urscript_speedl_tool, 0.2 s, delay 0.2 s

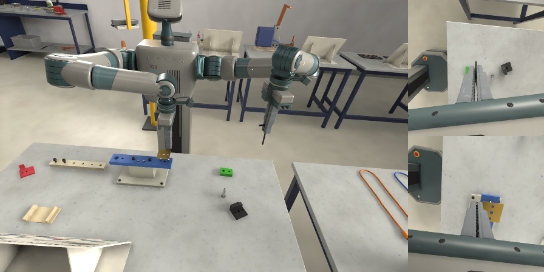R -111 570 704, 0 100 0, -3 0 -100, 2. L 261 446 672, 0 100 0, 19 0 -98, 5. Base. Camera 724, 4 59 81, 100 -6 0

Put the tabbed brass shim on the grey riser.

speedl(in_tool([0.001, -0.002, 0.000, 0.00, 0.00, 0.00]), a=5) # right
rq_move(255) # right
speedl(in_tool([0.002, -0.001, 0.000, 0.00, 0.00, 0.00]), a=5) # left
rq_move(255) # left
set_base([0.000, 0.000, 0.00])
